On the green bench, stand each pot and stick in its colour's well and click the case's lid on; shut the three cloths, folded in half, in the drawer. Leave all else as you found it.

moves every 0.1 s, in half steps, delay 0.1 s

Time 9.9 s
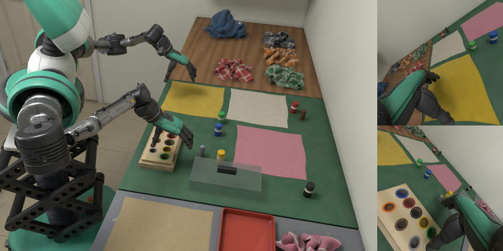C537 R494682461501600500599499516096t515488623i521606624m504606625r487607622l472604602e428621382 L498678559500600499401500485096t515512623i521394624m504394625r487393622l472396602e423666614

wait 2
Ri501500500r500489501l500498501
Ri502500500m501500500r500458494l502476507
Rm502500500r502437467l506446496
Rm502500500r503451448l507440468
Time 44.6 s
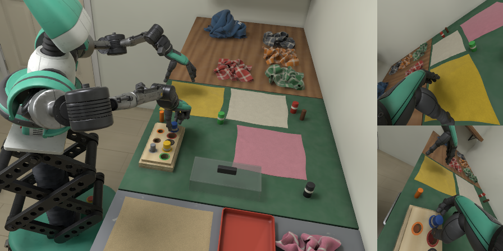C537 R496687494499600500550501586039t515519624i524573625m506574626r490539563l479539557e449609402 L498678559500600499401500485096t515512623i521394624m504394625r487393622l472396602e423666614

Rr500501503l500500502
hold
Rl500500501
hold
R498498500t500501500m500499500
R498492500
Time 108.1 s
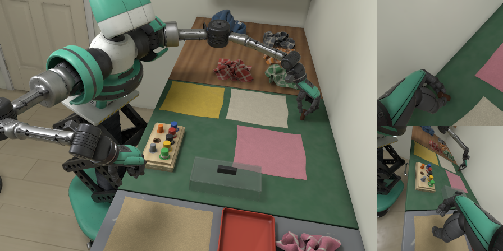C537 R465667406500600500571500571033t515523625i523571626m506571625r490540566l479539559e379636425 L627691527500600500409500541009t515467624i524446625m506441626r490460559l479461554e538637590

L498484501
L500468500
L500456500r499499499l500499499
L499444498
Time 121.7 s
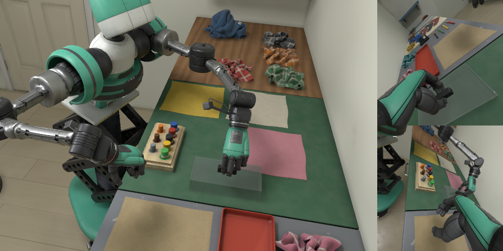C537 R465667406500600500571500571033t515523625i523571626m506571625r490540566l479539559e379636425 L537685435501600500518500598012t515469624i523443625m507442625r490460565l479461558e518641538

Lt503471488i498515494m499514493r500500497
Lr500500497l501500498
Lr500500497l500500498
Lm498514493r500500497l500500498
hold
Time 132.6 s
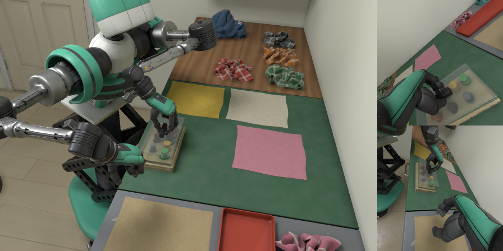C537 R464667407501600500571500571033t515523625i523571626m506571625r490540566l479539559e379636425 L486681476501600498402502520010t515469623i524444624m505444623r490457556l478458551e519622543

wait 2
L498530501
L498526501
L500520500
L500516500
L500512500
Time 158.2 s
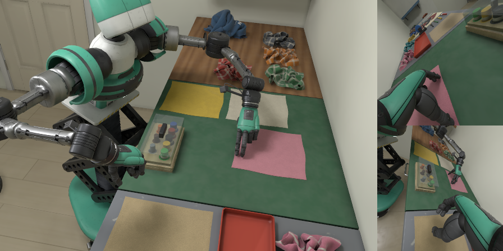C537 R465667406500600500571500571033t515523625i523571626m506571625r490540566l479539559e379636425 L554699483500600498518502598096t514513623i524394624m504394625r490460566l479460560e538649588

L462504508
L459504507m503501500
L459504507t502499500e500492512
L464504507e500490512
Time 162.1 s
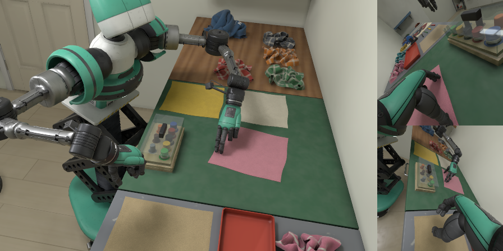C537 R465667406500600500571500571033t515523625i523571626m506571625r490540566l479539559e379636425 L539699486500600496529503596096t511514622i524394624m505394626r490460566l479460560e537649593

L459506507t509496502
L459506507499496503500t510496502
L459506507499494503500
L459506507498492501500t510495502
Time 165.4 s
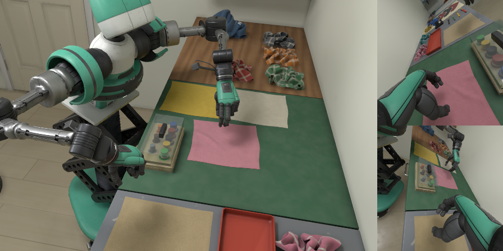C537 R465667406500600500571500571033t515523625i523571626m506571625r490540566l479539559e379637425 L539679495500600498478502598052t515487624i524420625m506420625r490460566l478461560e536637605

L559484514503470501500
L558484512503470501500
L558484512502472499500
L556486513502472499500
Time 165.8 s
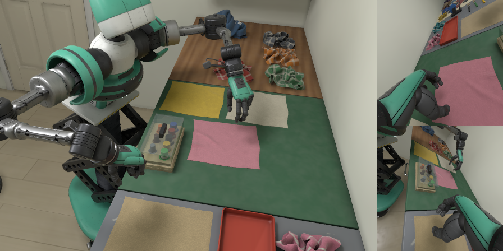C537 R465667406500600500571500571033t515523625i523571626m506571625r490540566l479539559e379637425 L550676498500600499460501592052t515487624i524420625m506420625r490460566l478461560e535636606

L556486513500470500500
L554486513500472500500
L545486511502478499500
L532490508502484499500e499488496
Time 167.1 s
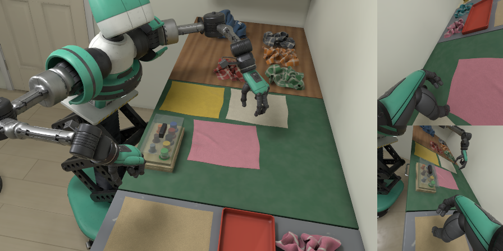C537 R464668408500600501570500571033t515523625i523571626m506571625r490540566l479539559e378637427 L564673503499600500437499578052t515487624i524420625m506420625r490460566l478461560e532633607

B457499519
B450498522
B443498525
B438498528
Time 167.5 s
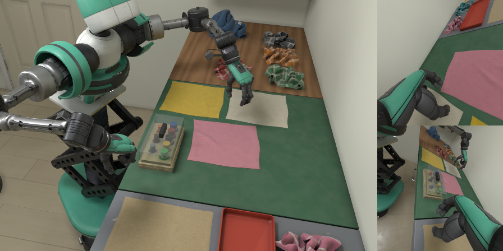C537 R456668419500600500566500575033t515523625i523571626m506571625r490540566l479539559e369636433 L551672520500600500433500574052t515487624i524420625m506420625r490460566l478461560e514633621

B433498530
B430497531
B428497532
B427497532
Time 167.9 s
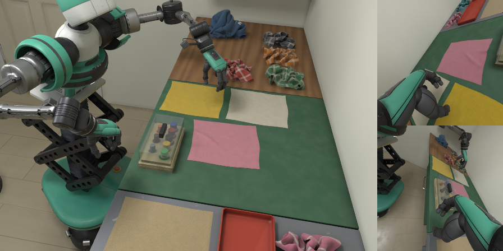C537 R443667436500600500560500580033t515523625i523571626m506571625r490540566l479539559e355636442 L529672544500600500427500568052t515487624i524420625m506420625r490460566l478461560e483633642

B428497532
B429497531
B432497531
B436497529
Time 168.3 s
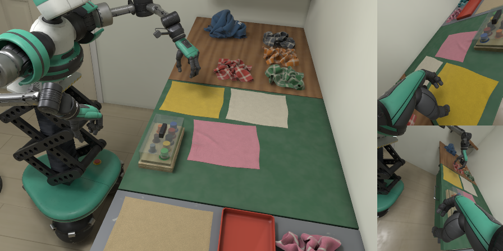C537 R426667452500600500552500585033t515523625i523571626m506571625r490540566l479539559e339636450 L501672568500600500421500561052t515487624i524420625m506420625r490460566l478461560e448633661

B441498526
B447498523
B454499520
B462499517
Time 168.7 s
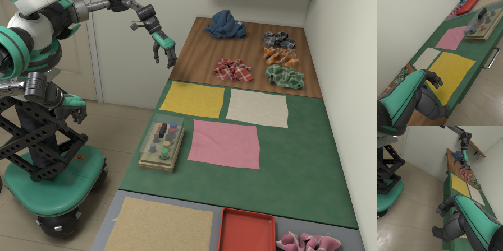C537 R411667465500600500545500589033t515523625i523571626m506571625r490540566l479539559e324637456 L477672586500600500416500555052t515487624i524420625m506420625r490460566l478461560e417633675

B470499514
B479499510
B488500505
hold
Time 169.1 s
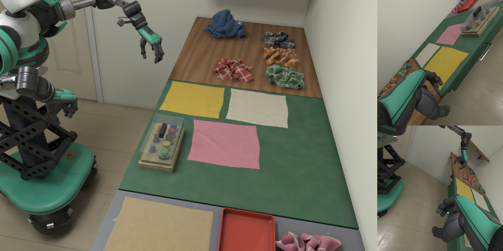C537 R403667471500600500541500591033t515523625i523571626m506571625r490540566l479539559e317637458 L464672595500600500414500551052t515487624i524420625m506420625r490460566l478461560e400633681

hold
hold
hold
hold
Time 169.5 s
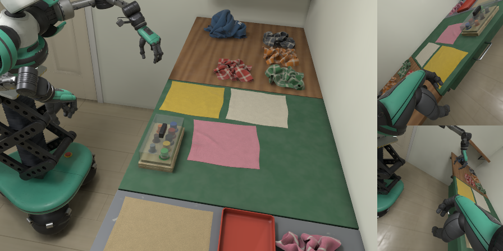C537 R403668471500600500541500591033t515523625i523571626m506571625r490540566l479539559e316637459 L464672596500600500414500551052t515487624i524420625m506420625r490460566l478461560e399633681

R501502504502502498500t500499500i500501500m500502500
R506506509503506495500t500497500i500503500m500503500
R512514516506512490500m500503500
R515520521507516484500
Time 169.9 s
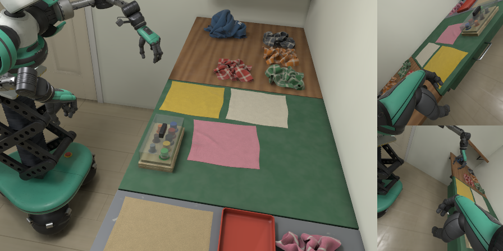C537 R404668472503600502544497590037t515521625i523573626m506573626r490540566l479539559e315639458 L464672596500600500414500551052t515487624i524420625m506420625r490460566l478461560e398633681

R518526527510520479500
R521528532511522477500
R522530534513524477500
R524532534513524477500
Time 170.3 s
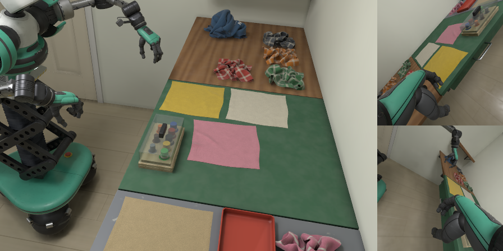C537 R408673477515599507553486583039t515520625i523574626m506574626r490540566l479539559e310646459 L463672595500600500414500551052t515487624i524420625m506420625r490460566l478461560e399633681

R524532534513524477500
R522532534511524477500
R522532536511524477500
R522532536513524475500
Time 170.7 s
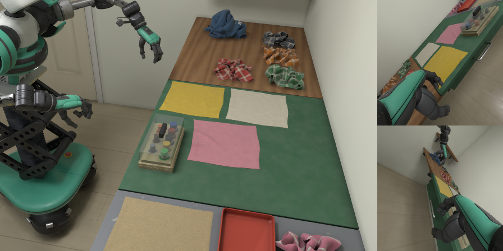C537 R414681486535593511564468570039t515520625i523574626m506574626r490540566l479539559e301658462 L464672595500600500414500551052t515487624i524420625m506420625r490460566l478461560e399633681

R524532536513524475500
R524532534513524477500e476518511
R524532536511524477500
R522534534511524477500
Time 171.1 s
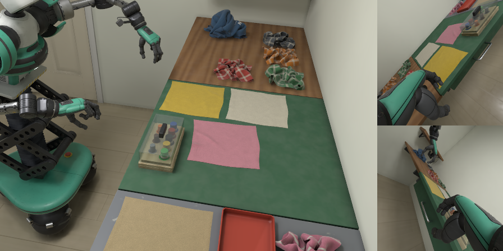C537 R420686492550586512568453556039t515520625i523574626m506574626r490540566l479539559e298662464 L463672595500600500414500551052t515487624i524420625m506420625r490460566l478461560e399633681

R521528530511522477500
R515526523510520481500e498528511
R516526525508520482500e492594539
R521526532509522477500e492650575
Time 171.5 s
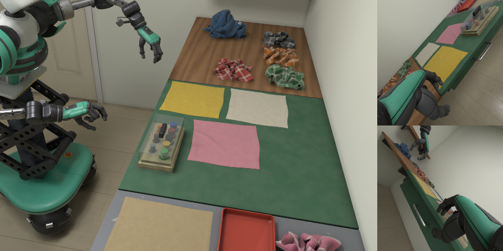C537 R424692498564576509567439541039t515520625i523574626m506574626r490540566l479539559e296663465 L464672596500600500414500551052t515487624i524420625m506420625r490460566l478461560e399633681

R527528537511522475500e499664609
R527530539511522477500e504648630
R525532538511524477500e508620638
R525534538513526477500
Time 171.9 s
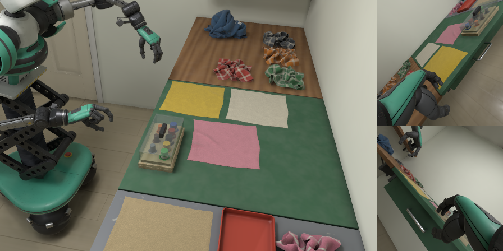C537 R431699506577563503561424524039t515520625i523574626m506574626r490540566l479539559e296700492 L463672595500600500414500551052t515487624i524420625m506420625r490460566l478461560e398633681

R526534535513526477500
R526534535511524477500
R527534531511524477500
R529534528511524477500
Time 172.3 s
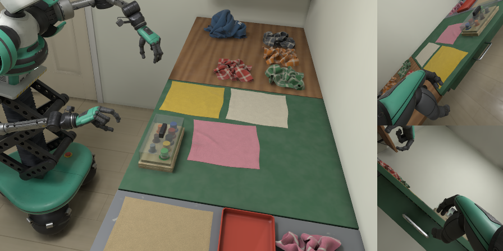C537 R436704513586551495551415508039t515520625i523574626m506574626r490540566l479539559e299710513 L464672596500600500414500551052t515487624i524420625m506420625r490460566l478461560e399633681

R532532524510522479500
R533530519509516484500
R536528513506510490500
R536528504
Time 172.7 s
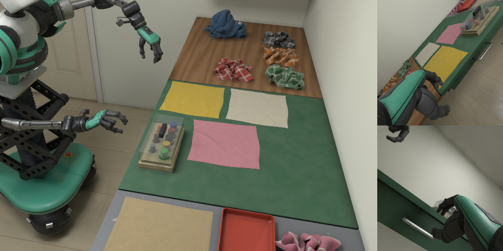C537 R443711518591539485538408495039t515520625i523574626m506574626r490540566l479539559e305715529 L464672596500600500414500551052t515487624i524420625m506420625r490460566l478461560e399633681

R539526500
R538524496
R538522494
R533518493
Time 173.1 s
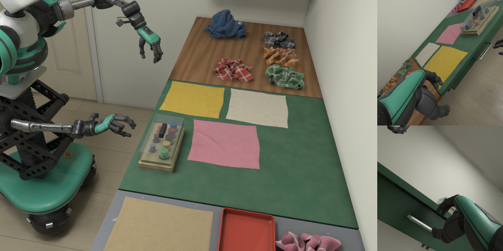C537 R452717518591537484537407493039t515520625i523574626m506574626r490540566l479539559e316716529 L464672596500600500414500551052t515487624i524420625m506420625r490460566l478461560e399633681

R527514494
R520510496
R512506499
hold
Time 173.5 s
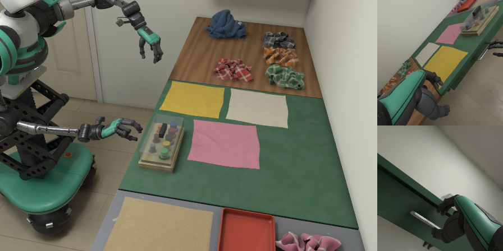C537 R457719517591537484537407493039t515520625i523574626m506574626r490540566l479539559e320716527 L464672596500600500414500551052t515487624i524420625m506420625r490460566l478461560e399633681

hold
hold
R502502498t500503500i500499500m500499500
R507504496t501508499i500497499m500497499r500500499l500500499
R516506497t500502500i500498500m500498500r499500500l500500501
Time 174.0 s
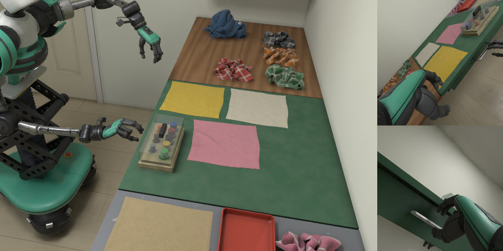C537 R458720517591538484537407493037t515521625i523574626m506573625r490540566l479539559e321716527 L463672596500600500414500551052t515487624i524420625m506420625r490460566l478461560e399633681

R522510497r500500501l500500501
R527512494r500500501
R531514493500502500500
R529514494
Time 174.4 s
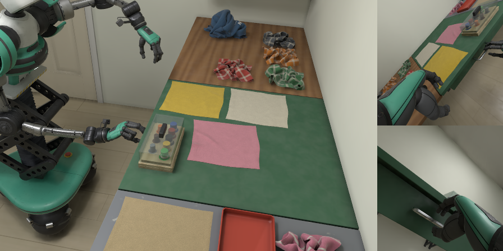C537 R463722516591537484537407493034t515523625i523572626m506572626r490540567l479539560e326715526 L464672596500600500414500551052t515487624i524420625m506420625r490460566l478461560e399633681

R525512494l500500499
R518508496
R510504498
R504502499
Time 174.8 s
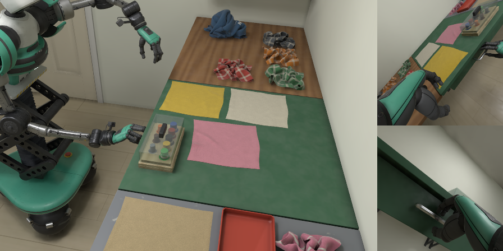C537 R468725515591537483537407493034t515523625i523572626m506572626r490540567l478539559e332714525 L464672596500600500414500551052t515487624i524420625m506420625r490460566l478461560e399633681

hold
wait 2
Rt500506500i500495500m500495500
hold
Rt500506500i500494500m500494500
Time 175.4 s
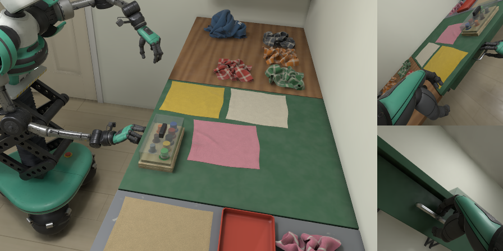C537 R468725515591537483537407493032t515524625i523571626m506571626r490540567l478539559e332714525 L464672596500600500414500551052t515487624i524420625m506420625r490460566l478461560e399633681

Rt500505500i500494500m500494500
Rt500505500i500494500m500494500
Rt500505500i500494500m500494500
Rt500505500i500494500m500494500
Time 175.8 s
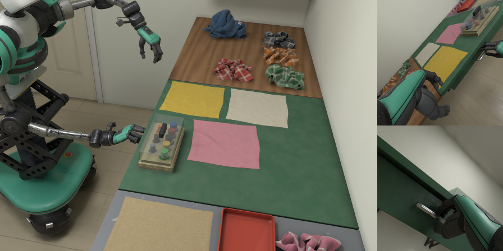C537 R468725515591538483537407493014t515532625i523562626m506562626r490540567l478539559e332714525 L464672596500600500414500551052t515487624i524420625m506420625r490460566l478461560e399633681

Rt500505500i500494500m500494500
Rt500505500i500494500m500494500
Rt500505500i500494500m500494500
Rt500506499i500495499m500495499
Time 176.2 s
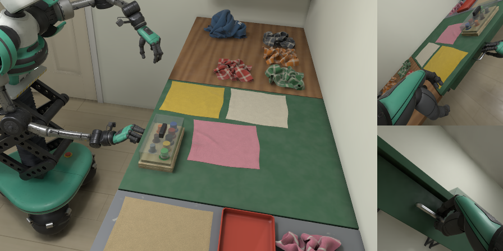C537 R468725515591538483537407493003t515537625i524555626m506555626r490540567l478539559e332714525 L464672596500600500414500551052t515487624i524420625m506420625r490460566l478461560e399633681

R500498500t500507497i499496498m500497498r500500499
Rt502519491i498490495m499493495r500500497l501501498
Rt504529485i496486493m499489492
Rt504530485i496485493m499488493r500500497l501501497
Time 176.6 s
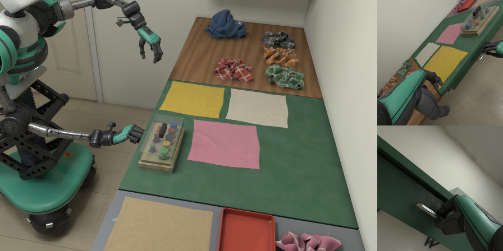C537 R468725515591538483537407493000t515541624i524552625m506550624r490540565l478539559e332714525 L464672596500600500414500551052t515487624i524420625m506420625r490460566l478461560e399633681

Rt504528486m500490494r500500497
Rt504527486r500500497l500500498
Rr500500497l500500498
Ri498484492r500500497l500500498
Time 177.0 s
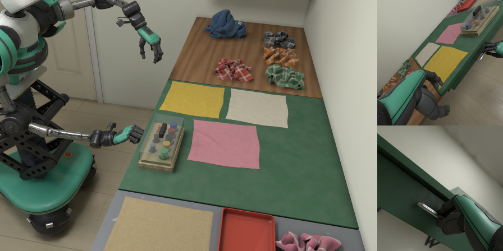C537 R468726515591538483537408493000t515544623i522552625m504548622r490540561l479540555e333714525 L464672595500600500414500551052t515487624i524420625m506420625r490460566l478461560e399633681

Rl500501498
R494492499m501490494r500501497l500501498
R492494500m501491494l500501498
R488494501t504526486i502483492l500501498
